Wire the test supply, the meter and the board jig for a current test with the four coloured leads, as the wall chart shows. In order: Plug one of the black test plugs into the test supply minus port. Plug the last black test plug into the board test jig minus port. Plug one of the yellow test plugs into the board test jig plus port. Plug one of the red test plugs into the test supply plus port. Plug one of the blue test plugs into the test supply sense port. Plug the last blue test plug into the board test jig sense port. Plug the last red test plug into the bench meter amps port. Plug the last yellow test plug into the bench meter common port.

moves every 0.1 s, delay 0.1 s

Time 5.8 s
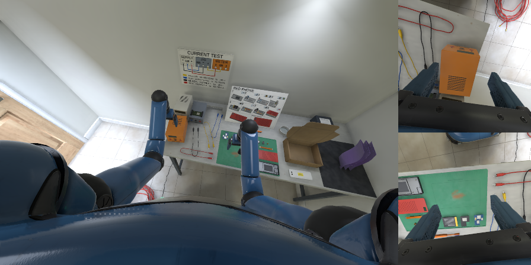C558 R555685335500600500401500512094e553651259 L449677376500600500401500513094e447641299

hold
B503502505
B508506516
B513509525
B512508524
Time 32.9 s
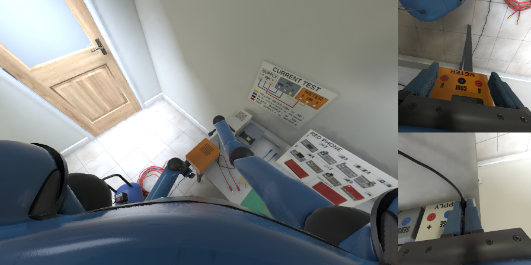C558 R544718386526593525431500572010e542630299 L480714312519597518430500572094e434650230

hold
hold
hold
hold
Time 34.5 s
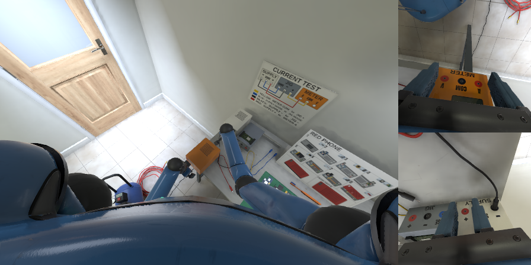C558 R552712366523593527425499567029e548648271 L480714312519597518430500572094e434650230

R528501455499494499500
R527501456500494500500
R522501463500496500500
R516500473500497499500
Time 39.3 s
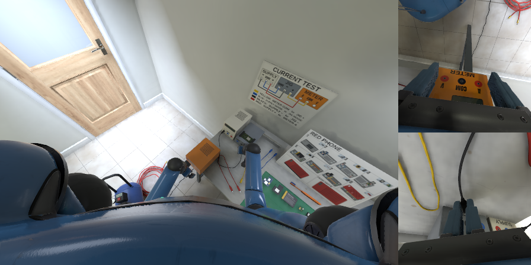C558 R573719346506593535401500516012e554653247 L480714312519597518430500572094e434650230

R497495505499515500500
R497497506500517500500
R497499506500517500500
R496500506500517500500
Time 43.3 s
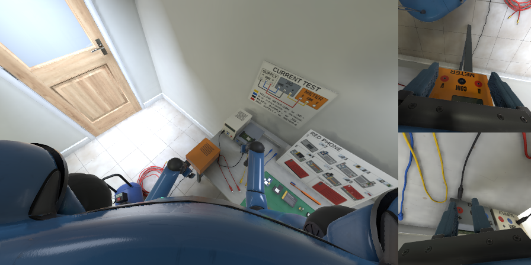C558 R577712344506593535401500517028e554653245 L480714312519597518430500572094e434650230

hold
hold
hold
R500502501500508500500
R501503503500516500500
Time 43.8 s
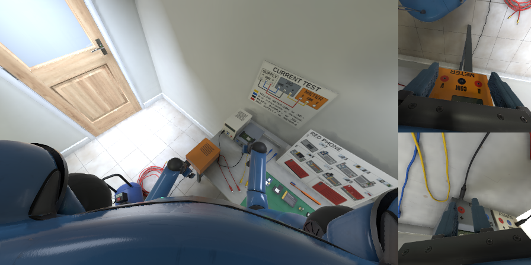C558 R578713344505593535401500513028e554653246 L480714312519597518430500572094e434650230

R501503504500518500500
R501503503500518500500
R501505502500516500500
R501508502500513500500
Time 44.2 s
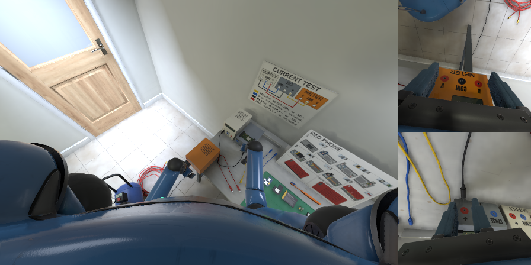C558 R578715345515593532409500541028e554653248 L480714312519597518430500572094e434650230

R500517502500507500500
R500524501
R500521500
R500513500
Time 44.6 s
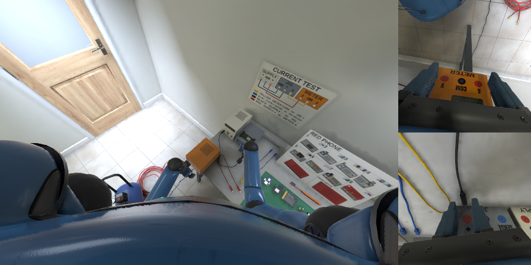C558 R579723346518594531413500549028e554653251 L480714312519597518430500572094e434650230

R500506500
hold
hold
R500500499500500500472
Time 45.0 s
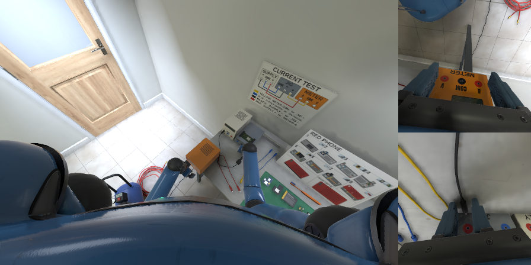C558 R579725346518593531413500549028e554652251 L480714312519597518430500572094e434650230

hold
R500500500
hold
hold
hold
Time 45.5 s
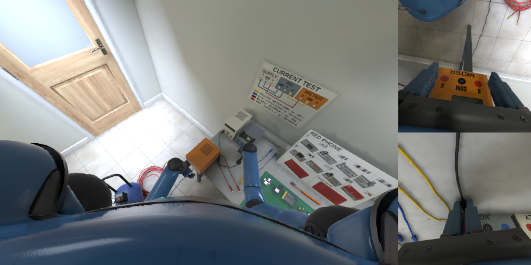C558 R579725346518593531413500549010e554653251 L480714312519597518430500572094e434650230

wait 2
R497492498
R494485496
R491482496500502500500
R489483499500504500500
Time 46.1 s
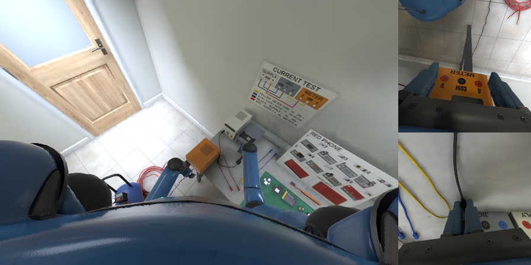C558 R577721345518593531413500549010e554653248 L480714312519597518430500572094e434650230

R487488504500508500500
R486494509500513500500
R486499513500515500500
R488500515500514500500
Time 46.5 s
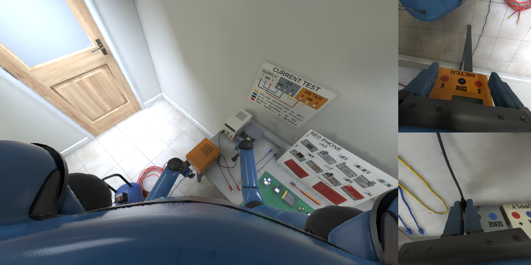C558 R571717347523593528422500562010e553652253 L480714312519597518430500572094e434650230

R494502513500509501500
R500503511500505501500
R502501506
hold
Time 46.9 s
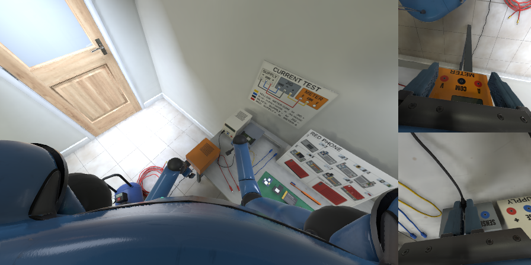C558 R569718352525594525430500571010e553651258 L480714312519597518430500572094e434650230

hold
R500500500
hold
R502500502
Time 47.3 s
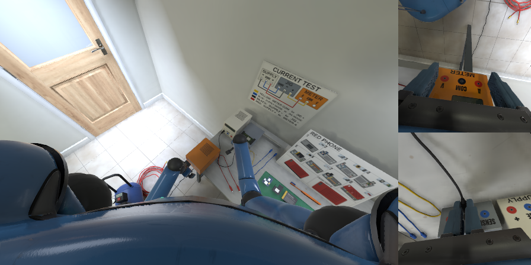C558 R569718353525593525430500571010e553651259 L480714312519597518430500572094e434650230

R504500504
R504500504
R504500504
R505500505
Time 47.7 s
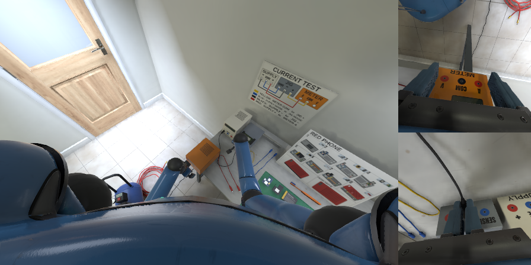C558 R571718354525594525430500571010e553651260 L480714312519597518430500572094e434650230

R507499508
R508500509
R508500509
hold
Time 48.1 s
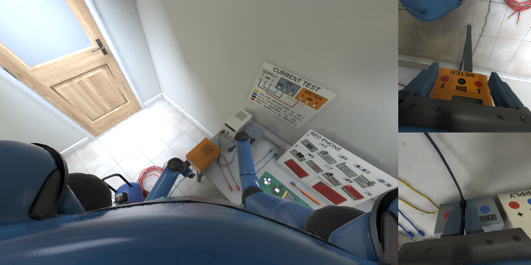C558 R573718356525594524430500571010e554650263 L481714312519597518430500572094e434650231

hold
R501500502501500499500
R498500499
R497500498
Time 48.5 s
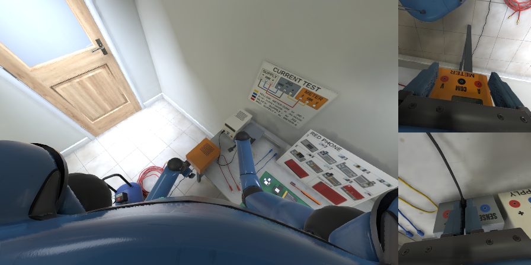C558 R573718356525594524430500571010e554650264 L480714312519597518430500572094e434650230

hold
hold
hold
R498500499500500500518
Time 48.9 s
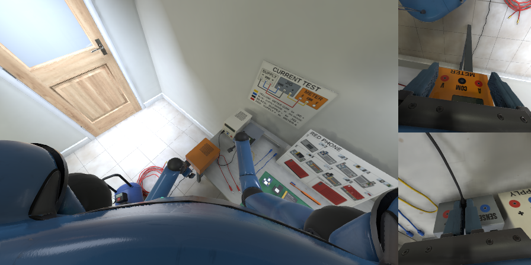C558 R573718356526593525430500571010e553650263 L480714312519597518430500572094e434650230

hold
hold
hold
R499499499
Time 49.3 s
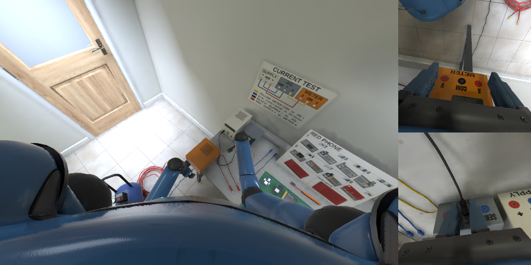C558 R573718356526593525430500572028e553650262 L480714312519597518430500572094e434650230

hold
hold
hold
hold
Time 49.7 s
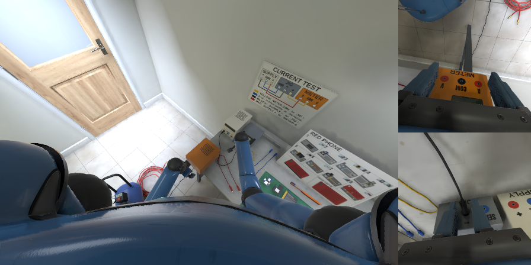C558 R572718356526593525430500571028e553650262 L480714312519597518430500572094e434650230

R497492495
R494485490500497500500
R493487486499483500500
R494492483498468501500
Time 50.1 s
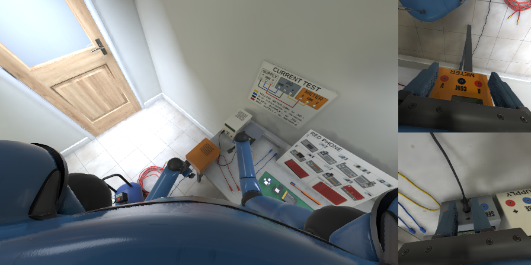C558 R570714352523594527423500563028e553652256 L480714312519597518430500572094e434650230

R496497479498459501500
R497499477498455500500
R496500476498454500500
R496501476498454500500
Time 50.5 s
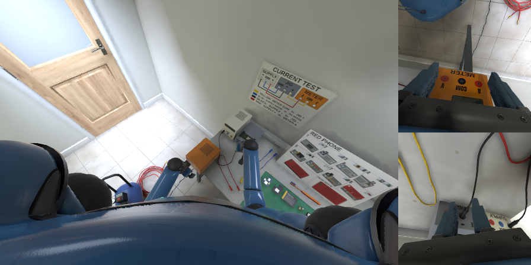C558 R569713344504595532401501511028e553653247 L480714312519597518430500572094e434650230

R496501476498454499500
R497500475499454499500
R497501474499454499500
R498501473498454498500
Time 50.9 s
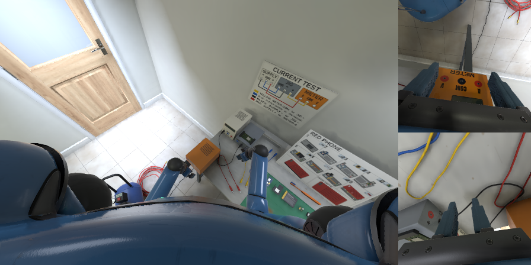C558 R567713331482595524422501438028e553653241 L480714312519597518430500572094e434650230

R498500473498453498500
R499500473499454498500
R499500473499454498500
R500500472499454498500
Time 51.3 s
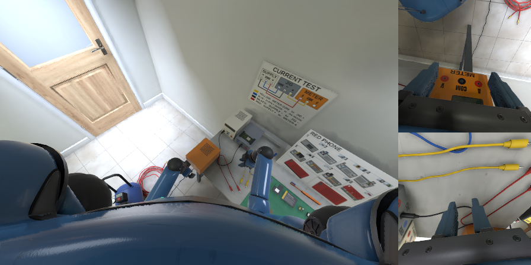C558 R566713319474596506481501402028e553653241 L480714312519597518430500572094e434650230

R501500473500454498500
R501501473500454498500
R501501473500454498500
R501500474501455498500
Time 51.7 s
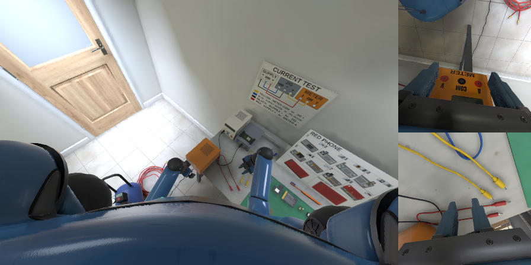C558 R566713309477597491541501409028e552653239 L480714312519597518430500572094e434650230

R502500477501458498500
R502500480500465498500
R501500489500479499500
R500500496500493500500
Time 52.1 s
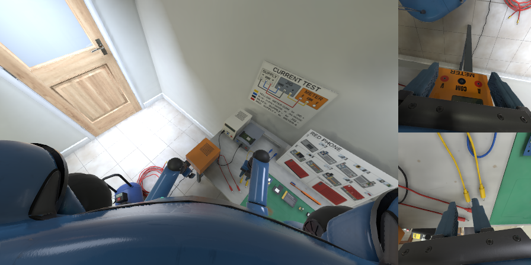C558 R567713299488598481584500446028e551653234 L480714312519597518430500572094e434650230

hold
hold
R499509497500500500500
R498518494
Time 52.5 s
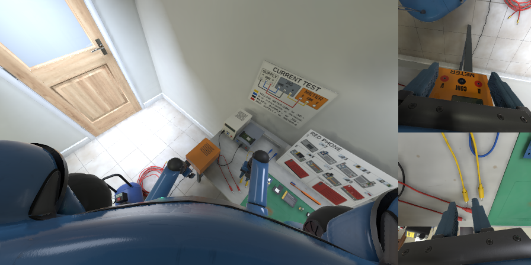C558 R567715298488598481586500448028e550653233 L480714312519597518430500572094e434650230

R498524494
R498525495
R499519497
R500512499
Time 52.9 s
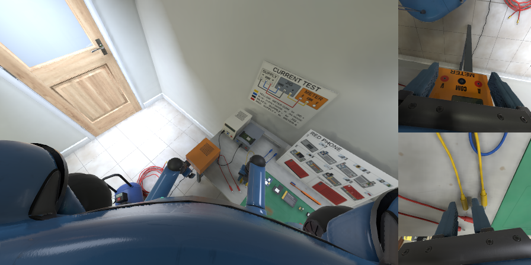C558 R566724296488597481586500448028e550653232 L480714312519597518430500572094e434650230

hold
R500501500
R500500500501500500472
hold
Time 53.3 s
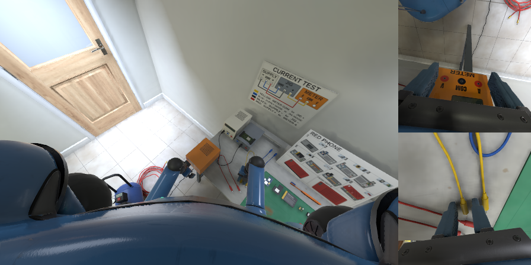C558 R566726296488598481586500448029e550653232 L480714312519597518430500572094e434650230

R500500500500500500500
hold
hold
hold
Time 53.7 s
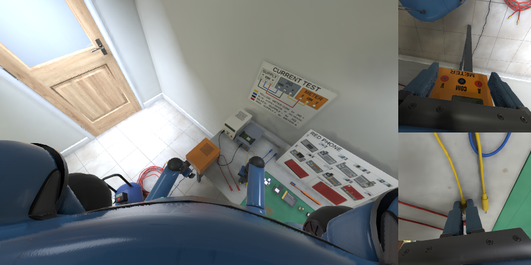C558 R566726296488598481586500448011e550653232 L480714312519597518430500572094e434650230

hold
hold
R500490500
R500479501
R500473503500501500500
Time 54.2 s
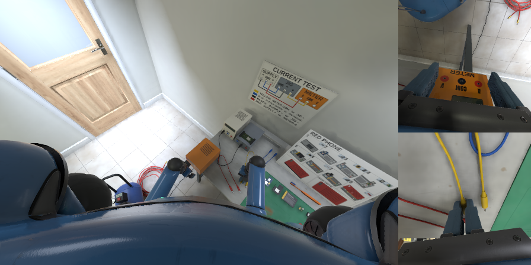C558 R566723296488598482586500448011e550653232 L480714312519597518430500572094e434650230

R500474505499505500500
R500481511499520500500
R501490516500536500500
R502497520500543500500
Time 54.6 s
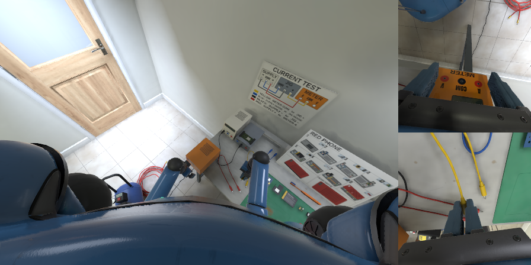C558 R566713301484598486567500425011e550653234 L480714312519597518430500572094e434650230

R502500523500544500500
R502500524500545500500
R503499524501545500500
R503499523501545500500
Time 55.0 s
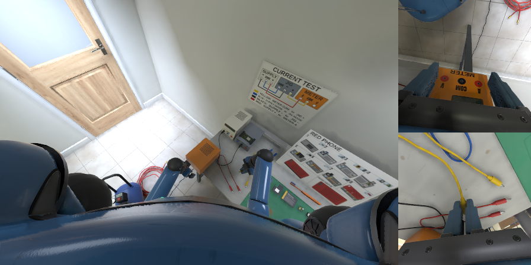C558 R567713310478598497513500401011e551653237 L480714312519597518430500572094e434650230

R503500523500545500500
R504500523500544500500
R505499523500544500500
R505499524501545500500
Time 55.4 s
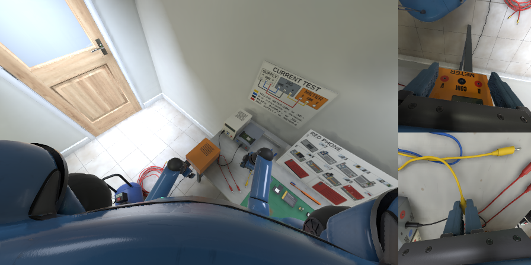C558 R569713320482598511448500415011e552653238 L480714312519597518430500572094e434650230

R505500523501545500500
R505500522500545500500
R505500522500545500500
R505499522500545500500
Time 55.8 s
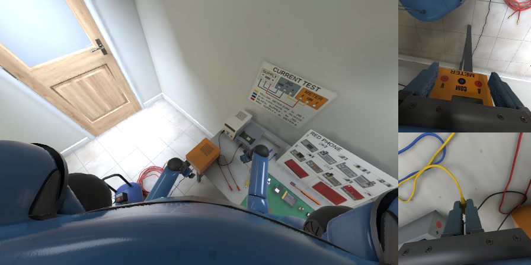C558 R571713331493598520405500468011e553653241 L480714312519597518430500572094e434650230

R505499521500544500500
R506499521501545500500
R506500519501545501500
R505502518500542501500
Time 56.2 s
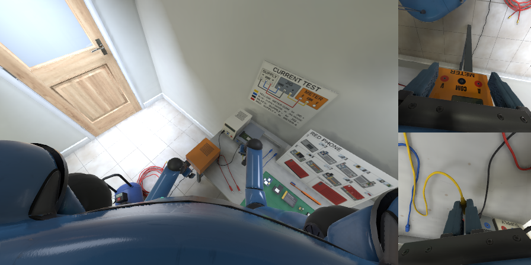C558 R574713340508598521406500535011e554653248 L480714312519597518430500572094e434650230

R504505515500538500500
R503510510500523500500
R503514506500508500500
R502510502
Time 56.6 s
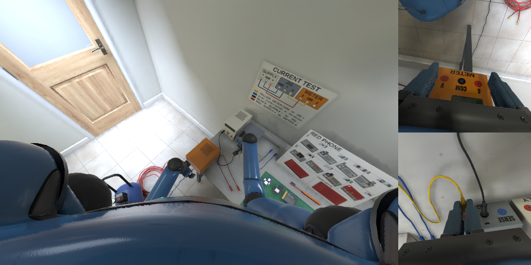C558 R576717345516598515430500572011e555651257 L480714312519597518430500572094e434650230

hold
hold
hold
R502500502
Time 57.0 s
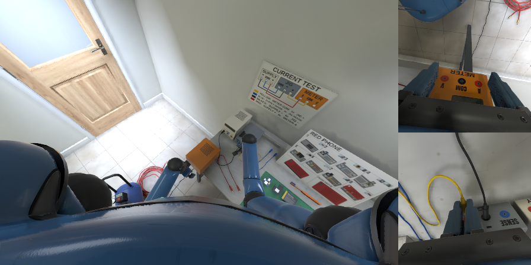C558 R576718346516598515431500572011e555651259 L480714312519597518430500572094e434650230

R504500504
R505499505
R505499505
R506499505
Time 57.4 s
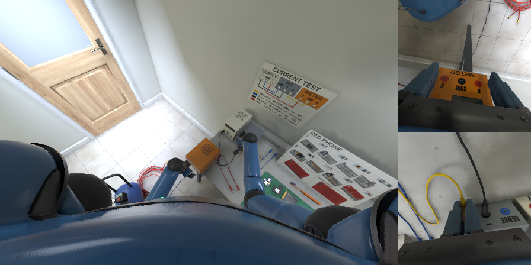C558 R578718347516598515431500572011e556651260 L480714312519597518430500572094e434650230

R506499507
R507499508
R507499508
R507499507
